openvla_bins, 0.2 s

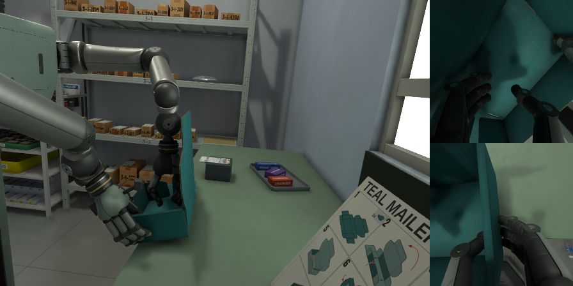R -187 230 665, 52 81 25, -1 30 -95, 3, tips 0 -18 145, 23 2 146, 0 3 145, -23 5 145. L -142 173 808, -3 99 14, -86 5 -52, 34, tips 0 27 145, 23 -25 146, 0 -25 147, -23 -25 146. Base. Camera 1218, 7 -97 -23

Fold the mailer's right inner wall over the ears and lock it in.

128 128 128 128 128 128 0 128 128 128 128 128 128 128 128 128 128 127 127 129 107 119 103 122 119 72 128 128 128 128 128 128 128 128 128 128 128 128 128 128 128
